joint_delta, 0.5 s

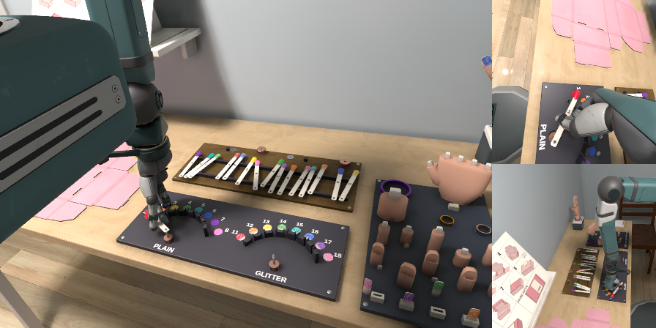R joints -18 71 117 -10 -29, 338 90 832, -38 -43 -82, 56 59 -58, 0, tips 43 45 120, 21 46 120, 5 40 64. Torso joints 863. Base. Camera -45 -256 1273, 76 33 -56, 34 -93 -9

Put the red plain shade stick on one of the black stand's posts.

R500512490498505500t499500500i500500500m500500500 B500500500
